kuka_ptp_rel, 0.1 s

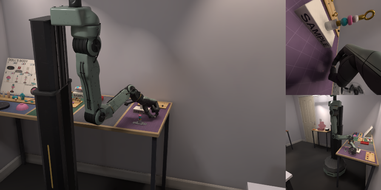R joints -66 0 104 -39 -69 -4, 412 378 814, 54 -34 -77, 53 85 0, 0, tips 22 41 129, 24 68 132, 8 54 77, -13 51 68. Torso joints 648. Base. Camera 555 -1421 1637, -12 93 -35, 99 14 2

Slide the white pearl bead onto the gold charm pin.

PTP_REL {A1 -0.01, A2 -0.03, A3 -0.33, A4 -0.09, A5 0.28, A6 0.25}
GRIP(0.0)
SET_middle({middle_x 0.0, middle_y -0.7, middle_z 1.4})
